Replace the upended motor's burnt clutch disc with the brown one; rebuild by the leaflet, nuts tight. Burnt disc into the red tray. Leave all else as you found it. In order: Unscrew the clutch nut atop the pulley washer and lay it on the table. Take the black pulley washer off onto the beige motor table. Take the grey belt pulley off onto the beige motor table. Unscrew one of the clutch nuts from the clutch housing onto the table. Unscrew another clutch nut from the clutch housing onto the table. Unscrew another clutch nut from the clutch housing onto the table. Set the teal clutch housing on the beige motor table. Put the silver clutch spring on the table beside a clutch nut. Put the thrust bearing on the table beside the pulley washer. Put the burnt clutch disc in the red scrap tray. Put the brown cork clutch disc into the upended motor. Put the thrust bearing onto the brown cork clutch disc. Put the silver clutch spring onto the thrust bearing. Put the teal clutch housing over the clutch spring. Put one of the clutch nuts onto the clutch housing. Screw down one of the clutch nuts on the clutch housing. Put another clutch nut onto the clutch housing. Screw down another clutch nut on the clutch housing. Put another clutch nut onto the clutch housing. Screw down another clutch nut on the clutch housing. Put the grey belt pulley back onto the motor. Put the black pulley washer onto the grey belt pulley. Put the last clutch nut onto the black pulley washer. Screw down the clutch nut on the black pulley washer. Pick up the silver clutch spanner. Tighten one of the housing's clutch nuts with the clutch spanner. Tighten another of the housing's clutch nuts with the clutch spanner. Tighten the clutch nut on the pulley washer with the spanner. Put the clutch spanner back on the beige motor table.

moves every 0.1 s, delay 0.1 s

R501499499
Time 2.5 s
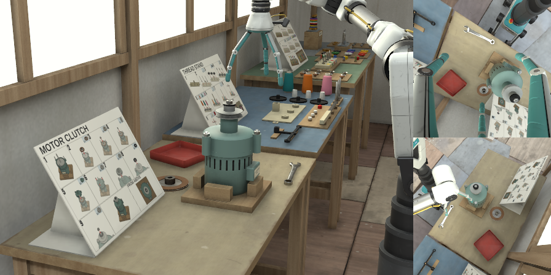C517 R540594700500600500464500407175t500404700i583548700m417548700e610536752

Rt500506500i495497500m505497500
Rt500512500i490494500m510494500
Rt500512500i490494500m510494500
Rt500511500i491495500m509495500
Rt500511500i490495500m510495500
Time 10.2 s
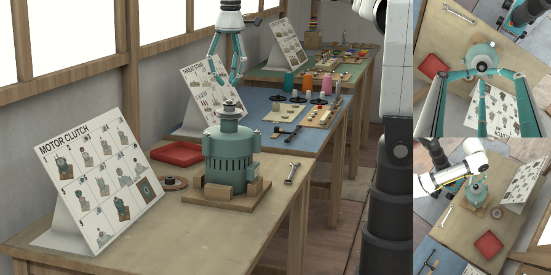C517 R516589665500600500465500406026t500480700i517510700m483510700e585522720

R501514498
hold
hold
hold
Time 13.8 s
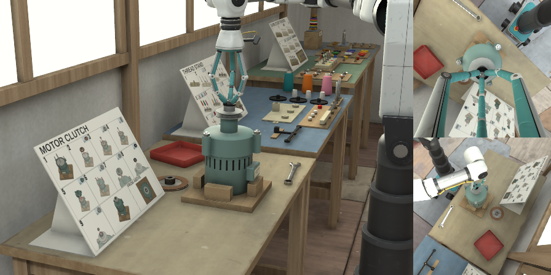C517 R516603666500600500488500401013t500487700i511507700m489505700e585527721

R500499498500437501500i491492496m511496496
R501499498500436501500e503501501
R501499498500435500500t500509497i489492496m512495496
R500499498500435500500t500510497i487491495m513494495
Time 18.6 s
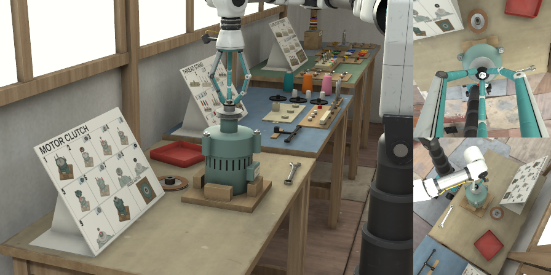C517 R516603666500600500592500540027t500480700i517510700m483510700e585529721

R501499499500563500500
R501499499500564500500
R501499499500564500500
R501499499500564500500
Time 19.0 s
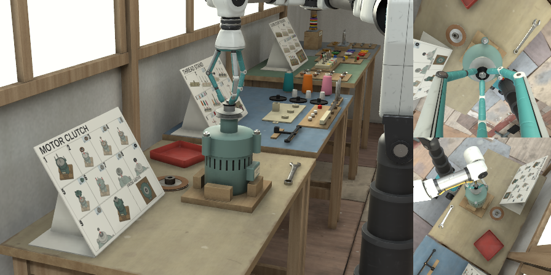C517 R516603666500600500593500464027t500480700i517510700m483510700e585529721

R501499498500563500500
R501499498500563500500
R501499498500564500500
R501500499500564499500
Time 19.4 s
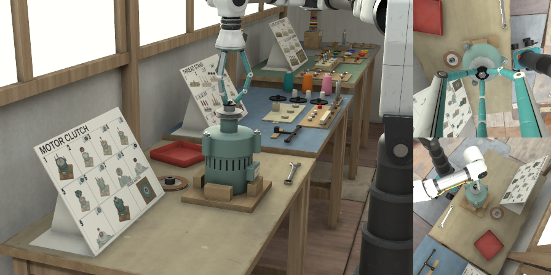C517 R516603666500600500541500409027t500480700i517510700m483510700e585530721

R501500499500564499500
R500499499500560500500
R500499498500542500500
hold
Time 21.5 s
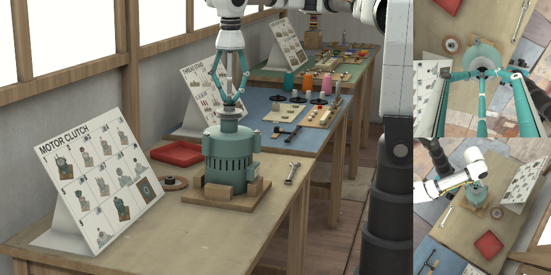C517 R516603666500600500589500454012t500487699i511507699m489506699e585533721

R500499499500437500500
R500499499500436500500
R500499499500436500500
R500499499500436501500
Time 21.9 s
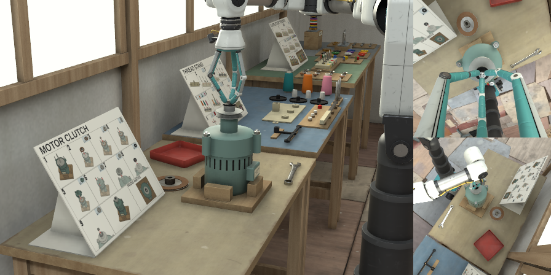C517 R516603666501600499595500530012t500487699i511507699m489506700e585534721

R500499499500436501500
R501499499500436501500e503478501
R500499499501437500500
R500499499501437500500i487489494m516494494
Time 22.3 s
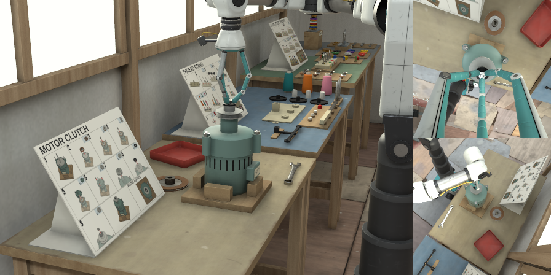C517 R516603666500600500546500589012t500487699i510507699m489505700e585533721

R500499499500437500500
R500499499499436500500
R500499499500436500500e503501502
R501499499500436500500
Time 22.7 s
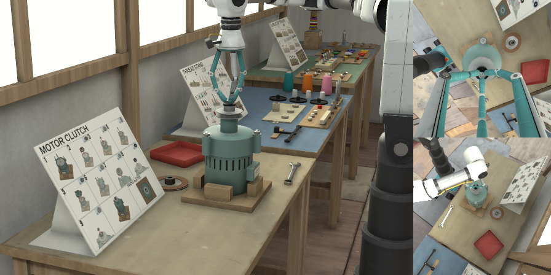C517 R516603666500600500480500598012t500487699i511506699m490506699e585530721

R501499499500436500500
R501499499500436500500
R501499499500436500500e502502501
R501499498500437500500i486491494m514493494
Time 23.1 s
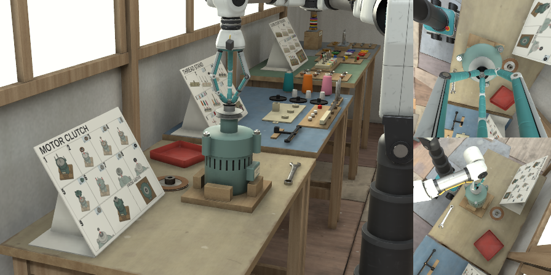C517 R516603666500600500412500547012t500487699i512506699m491506699e585530721

R501499498500440500500
R501500498500458500500
hold
hold
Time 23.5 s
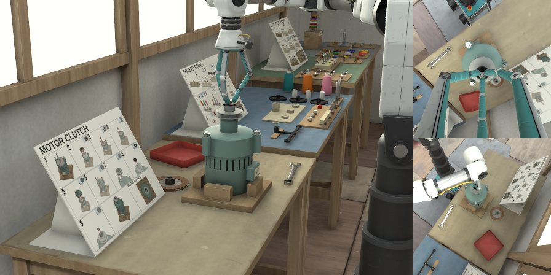C517 R516603666500600500401500485012t500487699i512506699m490506699e585531721

R501499499
hold
Rt500508498i489494496m510494496
R501499499500502500500t500503499i496498499m503498499
R501499499500505500500t500499500i501500500m499500500
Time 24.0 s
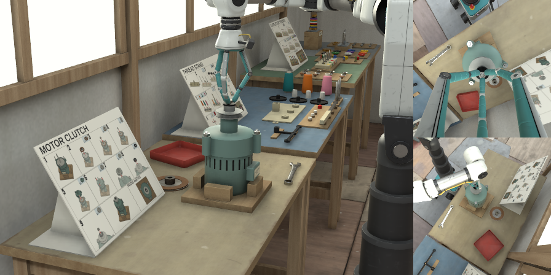C517 R516603666500600500401500483012t500487699i512506699m490506699e585531721

R501500498500515500500t500498500i501500500m499501500e502497501
R501500498500525500500t500498500i501500500m498501500
R501499498500540500500t500498500i501501500m498501500
R501499499500552500500t500496500i504503500m495503500
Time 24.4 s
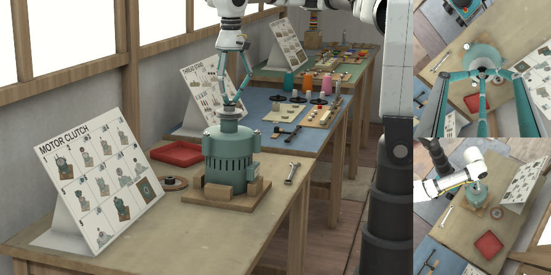C517 R516603666500600500400500504017t500485699i514507700m488508700e585530721

R500499499500560500500t500496500m495502500
R500499499501563500500e503499502
R500499498501564500500
R501499498500564500500
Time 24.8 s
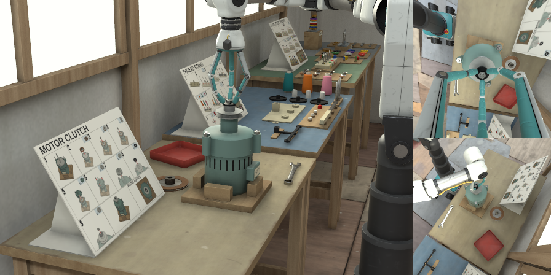C517 R516603666500600500428500569027t500481699i517510700m483510700e585530721

R501499499500564500500
R501499499500563500500e503498502
R501499499500563500500
R501499498500563500500
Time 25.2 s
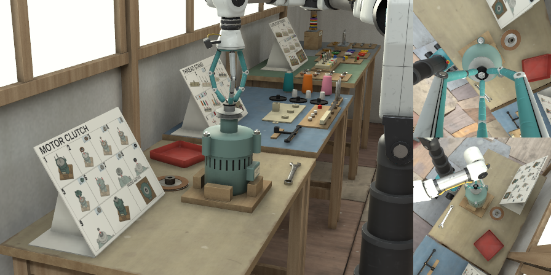C517 R516603666500600500488500599027t500481699i517510700m483510700e585530721

R501499498500564500500
R501499499501564500500e502498501
R501499499501564500500
R501499498501564500500
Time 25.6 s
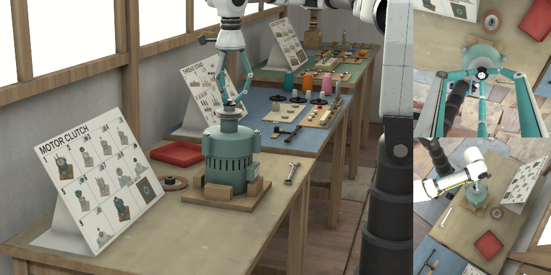C517 R516603666500600500569500572027t500481699i517510700m483510700e585529721

R501500498500563500500
R500499499500563500500
R500499499500563500500
R501499499500564500500
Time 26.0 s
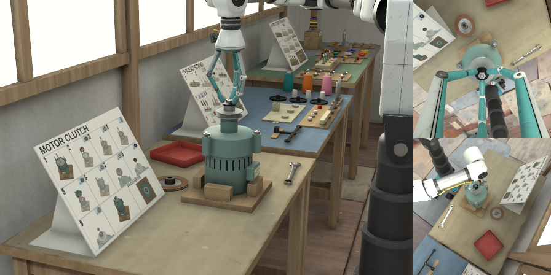C517 R516603666500600500600500503027t500481699i517510700m483510700e585529721

R501499499500564500500
R501499499500564500500
R501499498501564500500
R501499498501563500500
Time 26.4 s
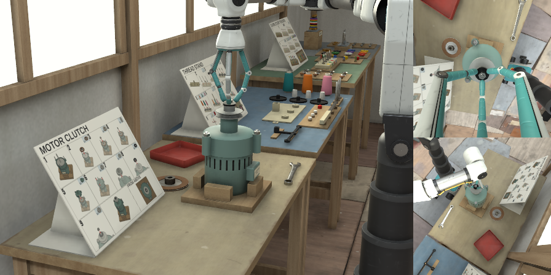C517 R516603666500600499573500431027t500481699i517510700m483510700e586530721

R500499498500563500500
R500499499500563500500
R501499499500564500500
R501499499500560500500
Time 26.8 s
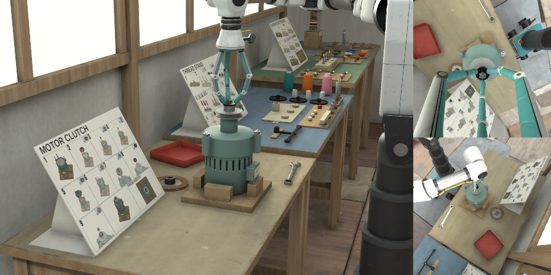C517 R516603666500600500504500400027t500481699i517510700m483510700e585530721

R501500498500542500500
R501500498500521500500
hold
hold
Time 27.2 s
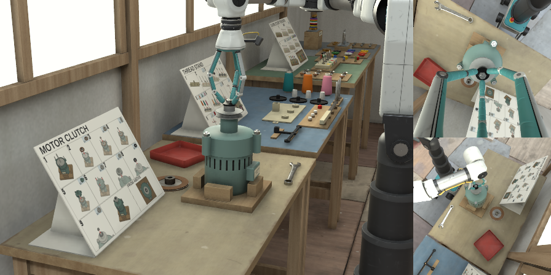C517 R516603666500600500458500409027t500481699i517510700m483510700e585531721

hold
R500499499500498500500t500502500i497498500m503498500
R500499499500494500500t500504500i495497500m505497500
R500499499500485500500t500504500
R501499498500475500500t500504501i495497500m505497500
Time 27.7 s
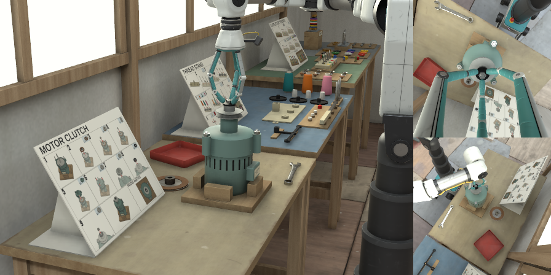C517 R516603666500600500459500409024t500482699i516509700m484509700e585531721

R501499498500460500500t500504501i495497500m505497500
R501499498500448500500t500505500i499500500m505497500
R501499499500440500500t500503499i497497499m504499499
R501499499500437500500t500507497i491494496m509496496
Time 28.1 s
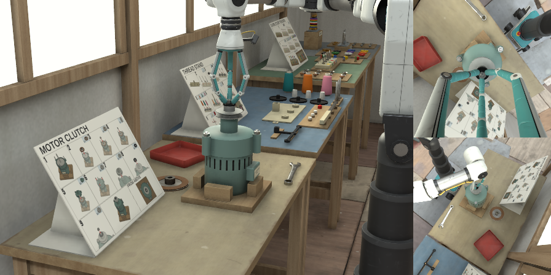C517 R516603666500600500502500400015t500486700i512508701m488506701e585531721

R501499499500436500500t500510496i486490494m514493494
R501499499500436500500t500512495i485490493m516492493
R501498499500436501500t500511496m516492493
R501498498500437501500
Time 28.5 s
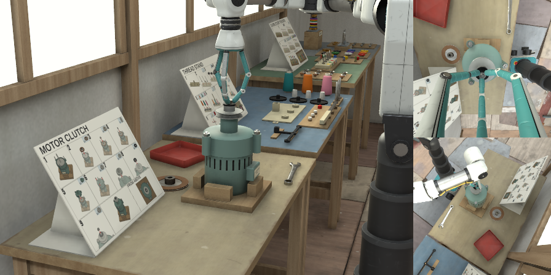C517 R516603666501600499572499430013t500488699i511507700m489506700e585532721

R501498498500437501500m516493494
R501498499501436500500
R501498499501436500500
R501498499500436500500
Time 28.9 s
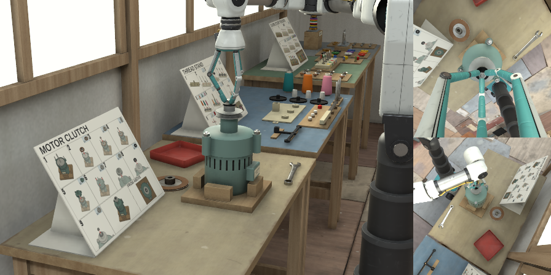C517 R516603666500600500600500501012t500488699i511507700m489506700e585534721

R501498499500437500500
R501498499500437500500
R501498499500436501500
R501498499500436500500e503479502
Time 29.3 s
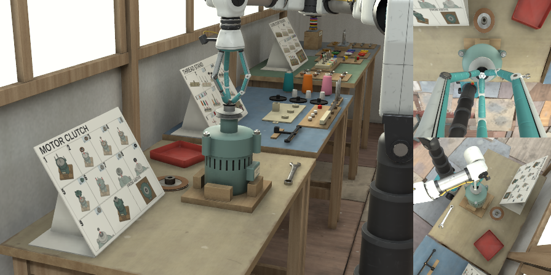C517 R516603666501600500570500571012t500488699i511507699m489506700e585534721

R500498499500436500500
R500498499500437500500
R500499499500437500500e503497502
R500498499500436500500
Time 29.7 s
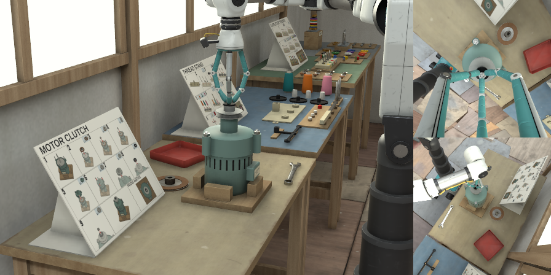C517 R516603666500600500499500600012t500488699i511507699m489506700e585530721

R500498498500436500500
R500498498500436500500
R500498498500437500500
R500498498500437500500m517494493e503500502
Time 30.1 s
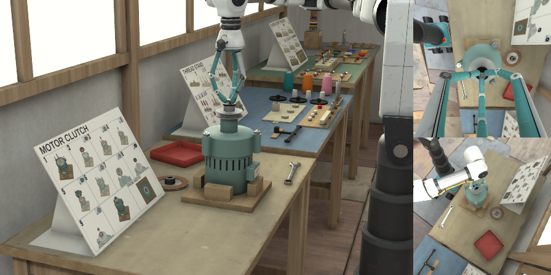C517 R516602666500600500429500571012t500487699i511507699m489506700e585530721

R500498498500436500500
R500498498500440500500
R500498498500458500500
R500498498500479500500
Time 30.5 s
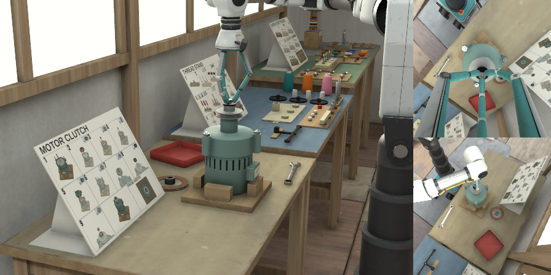C517 R516602666500600500400500501012t500487699i511506699m489506699e585530721

R500498498500493500500
hold
hold
R501498498500503500500t500508497i489494496m512495495
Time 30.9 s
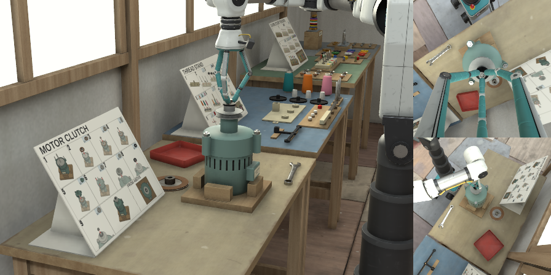C517 R516602666500600500402500482012t500487699i511506699m490506699e585530721

R501498498500506500500t500503499i496498499m504498499
R501499498500515500500t500499500i501500500m499500500
R501499498500525500500t500499500i501501500m499501500
R501499498500541500500t500498500i501501500m499501500e502497501
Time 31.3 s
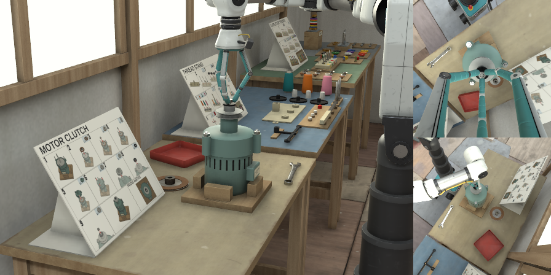C517 R516602666500600500401500490014t500486699i512506700m489507700e585530721

R500499498500553500500t500498500i502502500m498501500
R500499498500560500500t500495500i505503500m495502500
R501499499500563500500t500495500
R501499499500563500500t500497500
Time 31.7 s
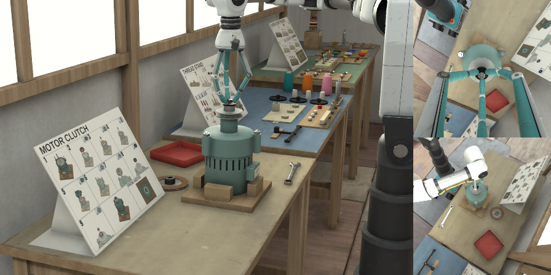C517 R516602665500600500411500546021t500483699i515508700m486509700e585529721

R501499499500564500500i500501500
R501499499500564500500e503498502
R501499499501564500500
R501499499501563500500
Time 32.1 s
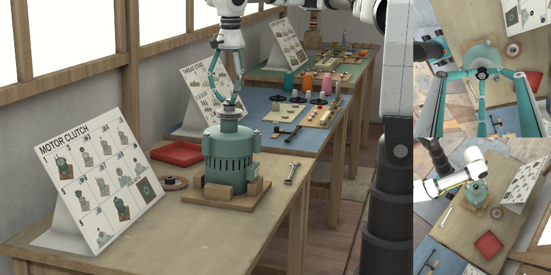C517 R516602666500600500469501595027t500480699i517510700m483510700e585530721

R501499498500563500500
R501499498500563500500e503499502
R501499499500564500500
R501499499501564500500
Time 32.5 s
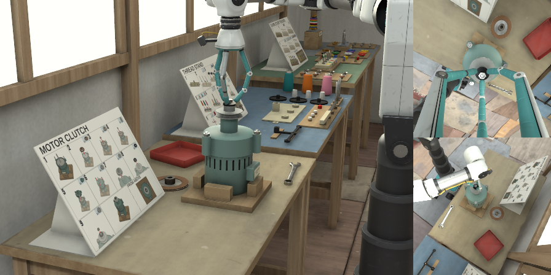C517 R516602666500600500545500589027t500480699i517510700m483510700e585529721

R501500498500564500500
R500499498500563500500
R501499499500563500500
R501499499501564500500
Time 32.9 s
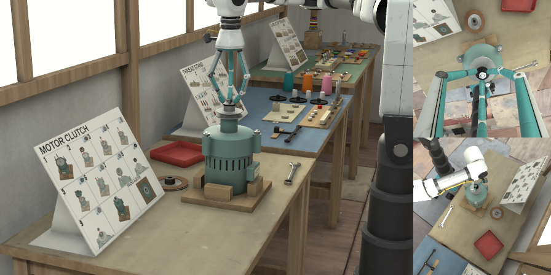C517 R516602665500600499595500532027t500480699i517510700m483510700e585529721

R501499499501564500500
R500499498500564500500
R500499498500563500500
R501500499500563500500
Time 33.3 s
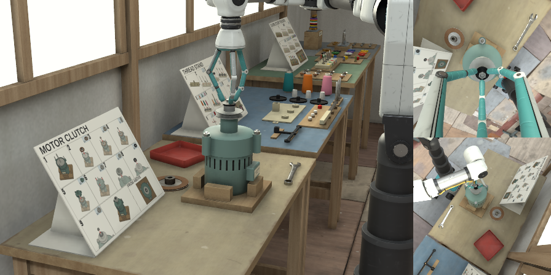C517 R516602666500600500589500455027t500480699i517510700m483510700e585529721

R501499499500563500500
R501499499500564500500
R501499498500564500500
R501500498500564500500
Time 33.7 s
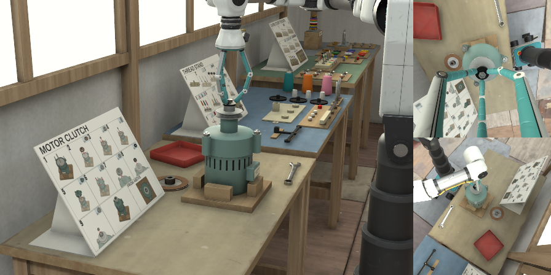C517 R516602666500600500532500405027t500480699i517510700m483510700e585530721

R501499498500560500500
R500499499500542500500
hold
hold
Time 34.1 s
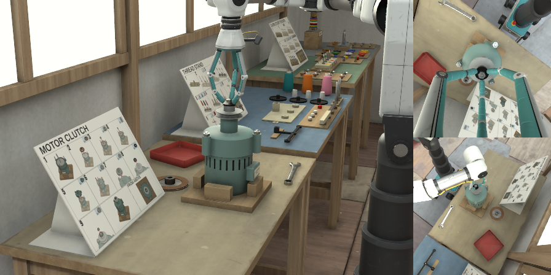C517 R516602666500600500463500407027t500480699i517510700m483510700e585531721

hold
hold
R501499498500498500500t500505500i495497500m505497500
R501499498500494500500
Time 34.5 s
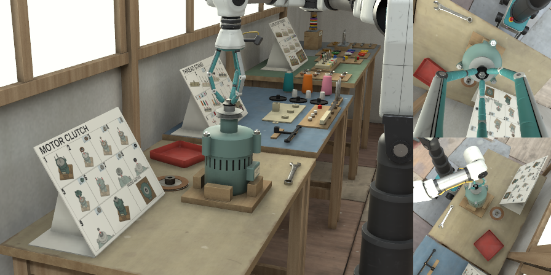C517 R516602666500600500458500409027t500480699i517510700m483510700e585531721

R501499498500485500500t500505500i495497500m505497500
R501499499500475500500t500505500i495497500m505497500
R501499499500460500500t500505500i495497500m505497500
R501499499501448500500t500502500i498498499m503499499
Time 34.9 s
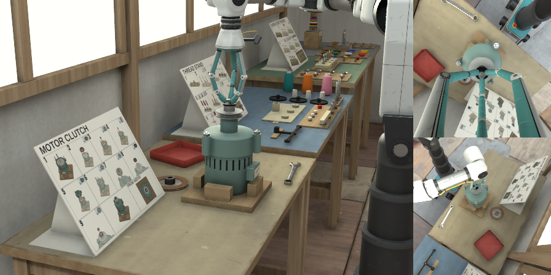C517 R516602666500600499478499402015t500485700i511507700m488506700e585531721

R501499499501440500500t500505497i493494496m508496496
R500499498500437500500t500509496i487491494m514493494
R500499499500436500500t500511495i485490493m516491493
R500498499500436500500t500510497m515492494
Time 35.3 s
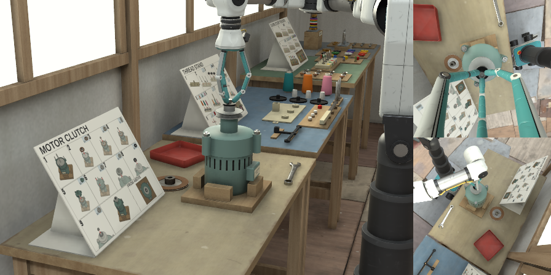C517 R516602666500600500548500413013t500487699i511507700m490506700e585532721

R500498499500436501500
R500498498500437501500
R501499499500437501500m514491494
R500499499500437500500
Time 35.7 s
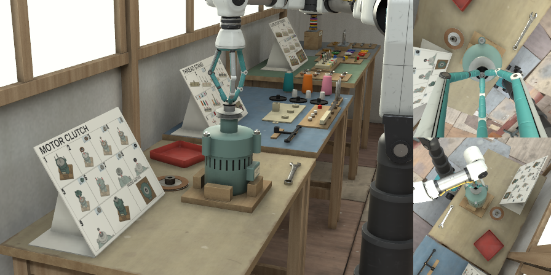C517 R516602666500600500596500472012t500487699i511507700m490506700e585533721

R500498499500436500500
R500498498500436500500
R500498498500436501500
R500498498500436501500
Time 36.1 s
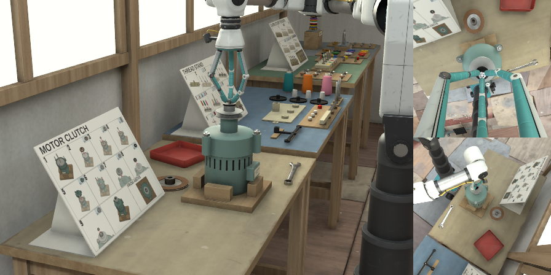C517 R516602666501600500588500548012t500487699i510507699m489506700e585534721

R500498498500436501500
R500498498500437500500e502477501
R500498498500437500500m516493494
R500498498500437500500
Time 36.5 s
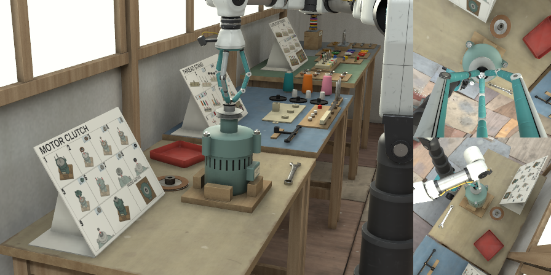C517 R516602666500600500529500596012t500487699i510507699m489506700e585533721

R500499498500436501500
R500498498500436500500
R500498498500436500500e503501502
R500498498500436500500
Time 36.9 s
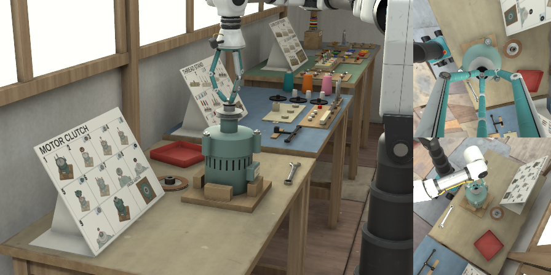C517 R516602666500600500453500588012t500487699i510507699m489506700e585530721

R501498498500436500500
R501498498500437500500i487490495e502501501
R501499498500437500500
R501498498500440500500
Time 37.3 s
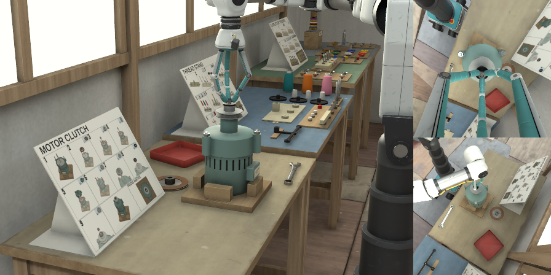C517 R516602666500600500408500538012t500487699i510507699m489506700e585530721

R501499498500458500500
R501499498500478500500
hold
hold
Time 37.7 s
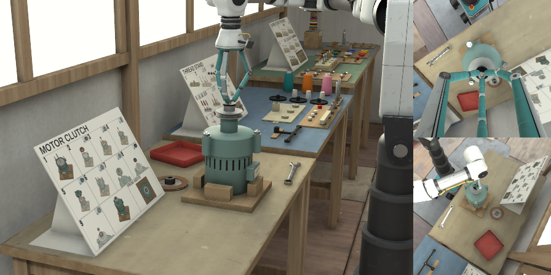C517 R516602666500600500401500483012t500487699i510506700m489506700e585530721

hold
R501499498500503500500t500507498i490493496m512494496
R501498498500506500500t500502500i497498499m504498499
R501499498500515500500t500499500i501500500m499500500
R501499498500526500500t500499500i501501500m499501500e502497501
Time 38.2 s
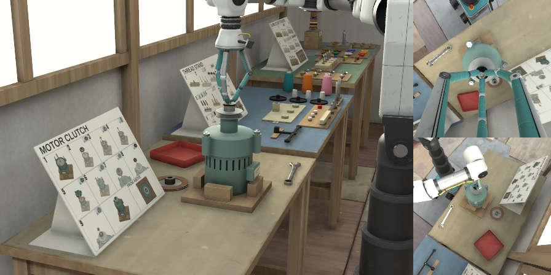C517 R516602666500600500401500485013t500486699i511506700m489506700e585531721

R501499499500541500500t500498500i502501500m499501500
R500499499500553500500t500498500i502502500m498501500
R500499499500560500500t500495500i505503500m494502500
R501499499500562500500m495502499
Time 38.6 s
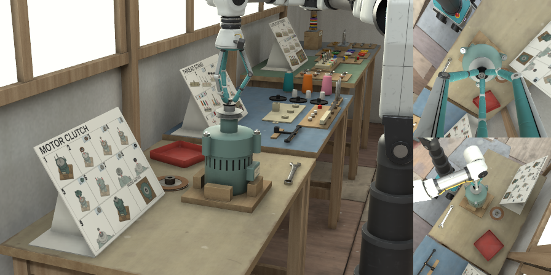C517 R516602666500600500404500529018t500484700i513508700m487508700e585530721

R501499499500563500500m497501499e502497502
R501499499500564500500
R501499498500564500500
R501499498500564500500
